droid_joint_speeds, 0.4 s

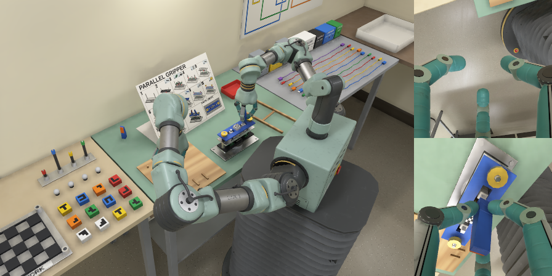R joints 106 49 -92 128 -111 111 58, 377 -201 150, 0 0 -100, -97 26 1, 16, tips 0 -15 145, 14 8 146, -15 8 146. L joints 140 61 -108 115 -105 131 -83, 353 322 298, 0 0 -100, 0 -100 0, 50, tips 0 33 147, 29 -16 147, -29 -17 146. Torso joints 278. Base. Camera -139 915 1130, 39 -62 -67, -83 -55 3

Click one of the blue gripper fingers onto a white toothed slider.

[-0.04, 0.01, -0.03, 0.01, -0.02, -0.03, -0.04, 1.00, 0.000, 0.000, 0.000, 0.000, 0.000, 0.000, 0.000, 0.000, 0.000, 0.00, 0.00, 0.00, 0.00, 0.00, 0.00, 0.00, 0.64, 0.000, 0.000, 0.000, 0.000, 0.000, 0.000, 0.000, 0.000, 0.000, 0.000, 0.000, 0.000, 0.000]
